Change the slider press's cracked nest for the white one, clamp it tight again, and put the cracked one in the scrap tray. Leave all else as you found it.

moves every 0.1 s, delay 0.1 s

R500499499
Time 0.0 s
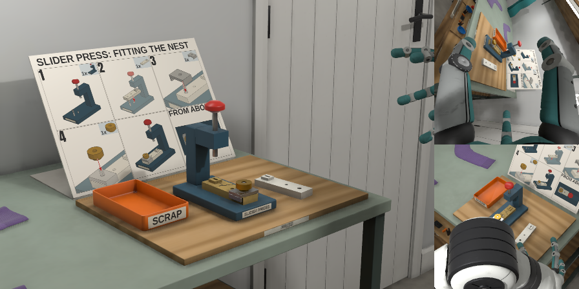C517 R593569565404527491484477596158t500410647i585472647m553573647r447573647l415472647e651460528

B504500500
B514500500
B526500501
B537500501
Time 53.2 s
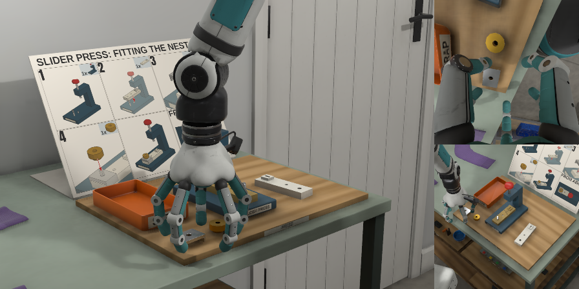C517 R495609500500600500505500400091t500446646i552483647m532544646r468544646l444481647e550461486

R511487515500530500500r501499500l505502500
R514490520499539500500t500502500i497501500m499498500r502498500l502501500
R515490523499545500500t500501500i499500500m500499500r501500500l503501500
R516490524499548500500t500499500
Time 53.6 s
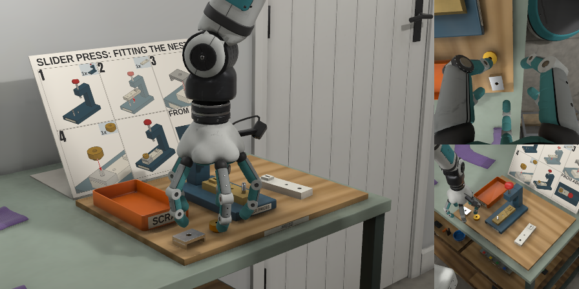C517 R499603506499600500464500407088t500448646i550484647m530542646r469542646l449483647e555456489

R517491524500549500500t500499500
R517493524500550499500i501500500m500501500
R516495525500550499500
R516497525500550500500
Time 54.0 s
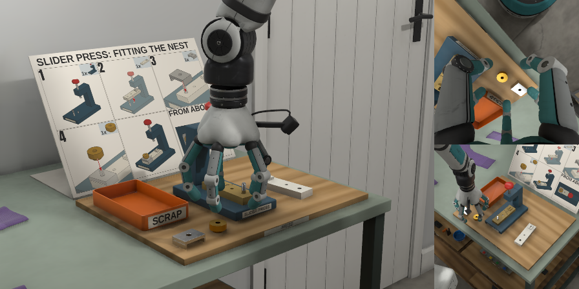C517 R506600516500600500411499454087t500448646i549484647m530542646r470542646l450484647e559453494

R516499525500550500500
R516499524500549500500
R515499524500547500500
R512500522500542500500
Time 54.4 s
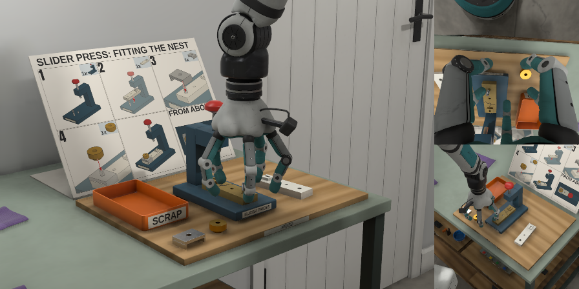C517 R513599526500600500403500526088t500448646i549484647m530542646r470542646l450484647e563452500

R508501520500535500500
R501502520500525500500
R495503521501517500500
R492504518501509500500
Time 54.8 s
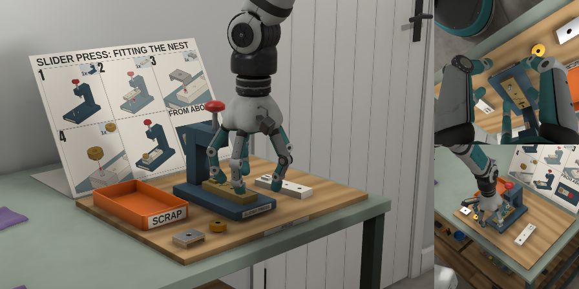C517 R516600535500600500429500571088t500448646i549484647m530542646r470542646l450484647e565453504

R492504513
R495502507
hold
hold
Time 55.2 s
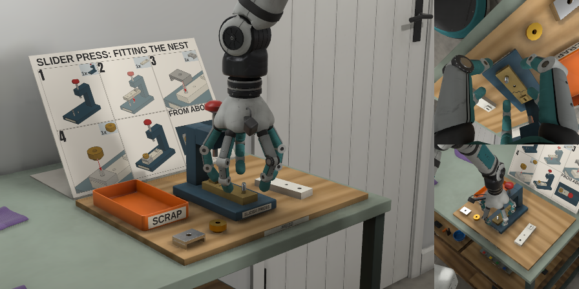C517 R512602541500600500435500576088t500448646i549484647m530542646r470542646l450484647e563456507

hold
R500506499
R500513499499500500500
R500516500
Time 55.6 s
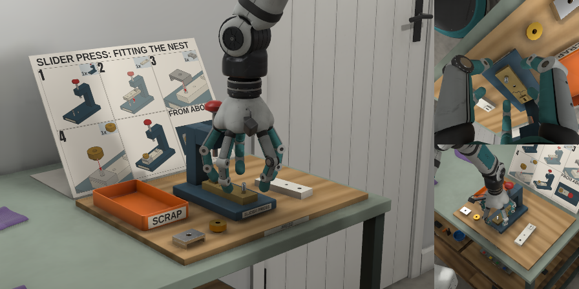C517 R512602541500600501435499576088t500448646i549484647m530542646r470542646l450484647e562457508

R501514500
R501509500
hold
R501499500
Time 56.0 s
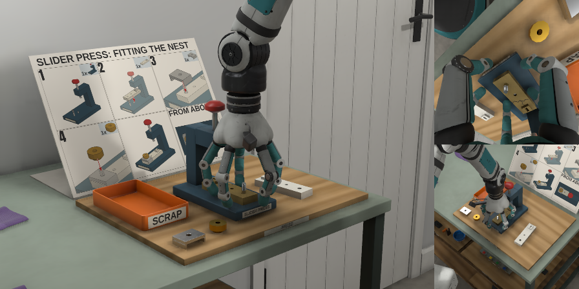C517 R512609541500600500435500576088t500448646i549484647m530542646r470542646l450484647e560461509

Rt500502500i498500500m499498500r501498500l502500500
Rt500505500i495501500m497496500r503496500l505502500
Rt500508500i492502500m495493500r505493500l508503500
Rt500510500i489503500m494491500r506491500l510503500
Rt500511500i488504500m493490500r507490500l511504500
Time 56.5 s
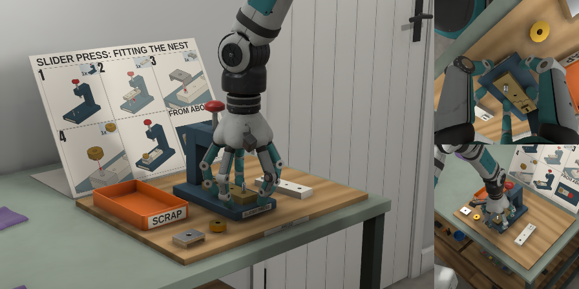C517 R512609541500600500435500576080t500452647i546485647m528539646r472539646l454485647e560461509

Rt500512500i488504500m493490500r507490500l512504500
Rt500512500i489504500m499499500r499502500l512504500
Rt500500499i498501499m497497499r503497499l503501499
Rt500502498i494502496m493492496r508491496l506502496
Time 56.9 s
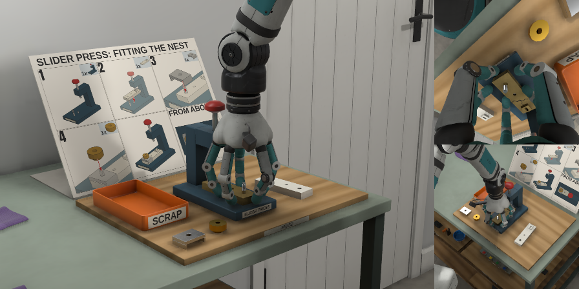C517 R512608541500600500435500576060t500466647i533489647m524531647r475532647l467489647e560461509

Rt500506496i488504493m488484493r513483493l512504493
Rt500511495i484505492m485481491r515481491l516505492
Rm486484491l512504494
Rt500509496i489504495m484485491r517484491l512503495
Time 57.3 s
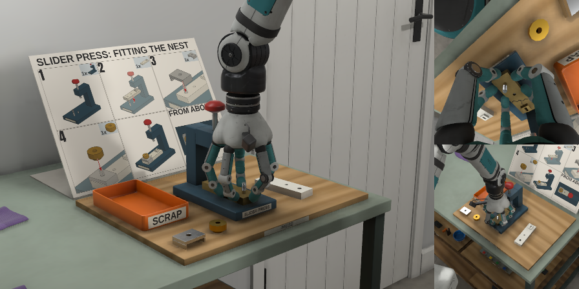C517 R512609541500600500435500576050t500471643i523492642m523526645r476526645l476492642e560461509

Rt500508497i488503495m484489493r516489493
R502498499t500507498i488502496m484492495r517491494
R502493499i488501495m483492494l512501495
R501487499r518491493l512500495
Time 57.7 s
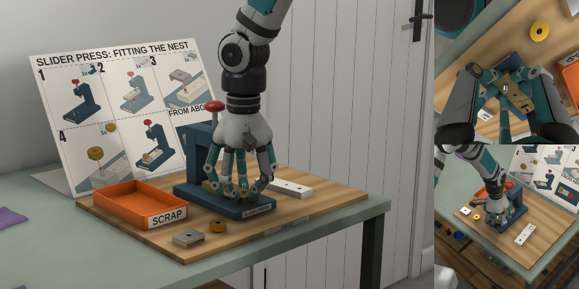C517 R512608541500600500435500576044t500473643i523494642m523522644r476522644l477494642e560461509

R501483499i488500494m482491492
R501482499
R501482500m481492493r519491493l513499495
R501485500t500507497r519492493l513499494
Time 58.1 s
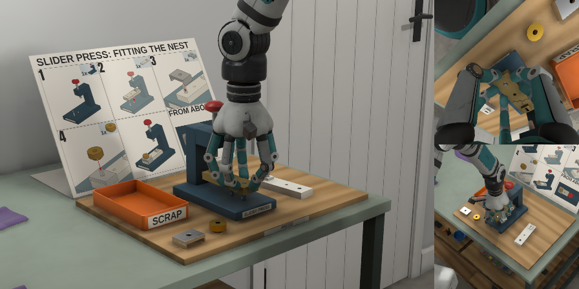C517 R512603541500600500435500576044t500473643i522493642m523522645r476523645l477494642e562457508

R501491500m481493493
Rt500502499i490504495m485490492r516489492l510504495
hold
hold
R506499494i490503495r516490492l510503495
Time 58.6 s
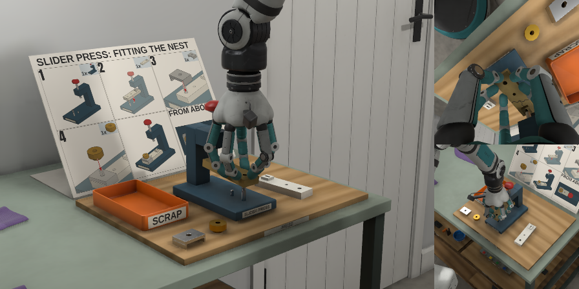C517 R512599541500600500435500576040t500477642i522493642m523520644r476521645l477493643e564455507

R509499487
R500498479m484492493
R487498473r516491493
R474499468t500503498
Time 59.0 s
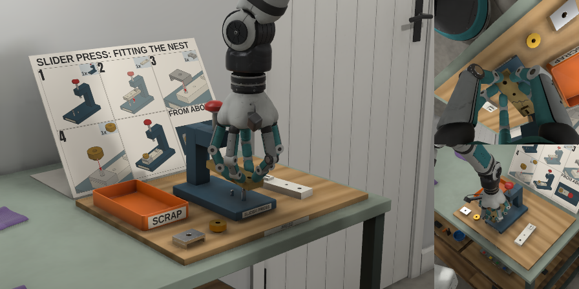C517 R513599536500600500435500576040t500477642i522493642m523519644r476520644l477492643e564453504

R465499466
R459499468499500499500
R456498475497500498500
R457498492494500496500
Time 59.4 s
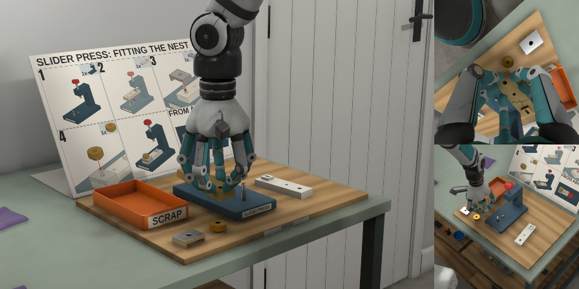C517 R499599522501600500435501576040t500477642i522493642m523519644r476520644l477492643e557456497

R459497510491500494500
R463497521490500493500i490502495r516492493l510502495
R468497522491500493500
R474497519492500493500
